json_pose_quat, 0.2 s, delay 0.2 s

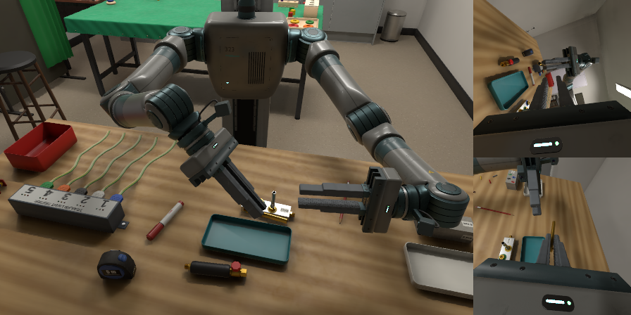R 819 39 975, 32 65 -69, 93 -34 11, 9. L 795 134 988, -8 -100 -4, -17 -3 99, 23. Camera 1223 17 1435, -77 -4 -63, -4 100 0
{"right": {"position": [0.819, 0.039, 0.975], "rotation": [0.182, -0.740, -0.544, -0.351], "gripper": 0.009}, "left": {"position": [0.795, 0.134, 0.988], "rotation": [0.692, 0.715, -0.089, 0.030], "gripper": 0.023}}

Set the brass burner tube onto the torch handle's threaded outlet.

{"right": {"position": [0.780, 0.030, 0.996], "rotation": [0.205, -0.664, -0.631, -0.345], "gripper": 0.006}, "left": {"position": [0.793, 0.119, 0.987], "rotation": [0.693, 0.714, -0.098, 0.020]}}
